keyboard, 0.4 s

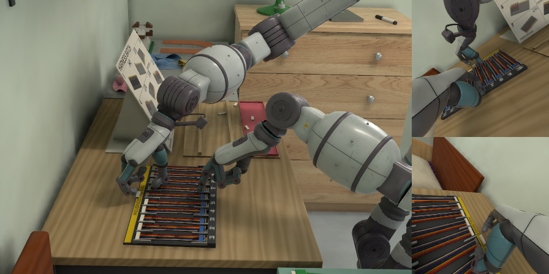R -137 679 1125, -1 100 -4, -79 -3 -61, 26, tips 24 26 133, 25 90 135, 9 54 93. L 82 660 1098, 2 100 -1, 100 -2 -2, 0, tips 44 -96 117, 40 -136 150, 7 -50 81. Base. Camera 697, 1 42 91, 100 -3 0

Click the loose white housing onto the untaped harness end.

R> d5 w2 i1 e26 l1 x1 L> r1
